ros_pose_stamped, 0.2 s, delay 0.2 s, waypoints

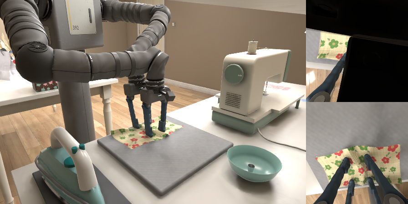R 507 -161 35, 0 0 -100, -48 -88 0, 44. L 435 -122 36, 14 -8 -99, -49 -87 0, 44. Camera 754 -794 386, -35 87 -34, 93 37 -1
right_pose: {position: {x: 0.5072, y: -0.1610, z: 0.0350}, orientation: {x: -0.969, y: 0.249, z: 0.000, w: 0.000}}
right_gripper: {position: 0.0440}
left_pose: {position: {x: 0.4352, y: -0.1217, z: 0.0365}, orientation: {x: 0.965, y: -0.250, z: 0.080, w: 0.022}}
left_gripper: {position: 0.0439}

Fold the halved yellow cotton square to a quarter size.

right_pose: {position: {x: 0.5088, y: -0.1622, z: 0.0300}, orientation: {x: -0.968, y: 0.249, z: 0.000, w: 0.000}}
right_gripper: {position: 0.0346}
left_pose: {position: {x: 0.4363, y: -0.1226, z: 0.0315}, orientation: {x: 0.965, y: -0.249, z: 0.080, w: 0.020}}
left_gripper: {position: 0.0343}
